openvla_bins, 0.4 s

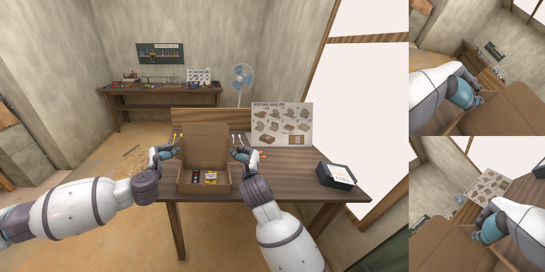R 139 69 689, -53 -24 81, 84 -29 46, 2, tips 22 48 153, 29 70 154, 6 70 153. L -143 62 698, 61 -21 76, 78 34 -53, 2, tips 25 -43 154, 39 -64 155, 6 -67 153. Base. Head 0 31. Camera 1414, 0 -85 -52

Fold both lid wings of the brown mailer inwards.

128 128 128 128 128 128 59 127 116 128 128 139 128 128 139 128 128 128 128 128 128 128 61 124 138 128 121 114 127 128 116 129 128 128 128 128 128
